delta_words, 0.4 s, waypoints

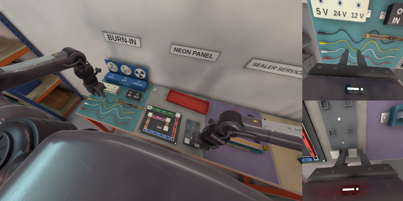R 265 620 105, 0 100 0, 95 0 -33, 42. L -335 553 396, 0 100 0, 95 0 -32, 26. Base. Camera 1476, 0 84 54, 100 0 0

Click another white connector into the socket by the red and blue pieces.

R right 0 close 25 L right 0 B500500500
